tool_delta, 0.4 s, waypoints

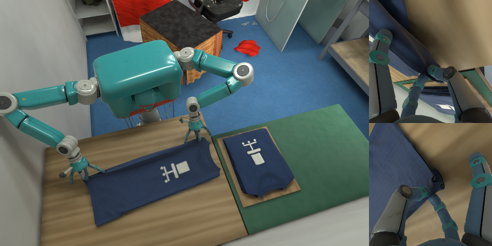R -498 1060 295, 17 88 -45, -31 48 82, 0, tips 0 -8 121, 75 0 122, 0 4 119, -84 0 118. L 78 1060 518, 17 88 -45, -31 48 82, 1, tips 0 3 122, 75 0 122, 0 -12 124, -75 0 122. Base. Camera 1132, 0 86 50, 100 0 0

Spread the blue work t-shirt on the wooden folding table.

R499531508501500500500t500526478i500500500m500468469r500500500 L501530508501500500499t500471472i500500500m500542458r500500500
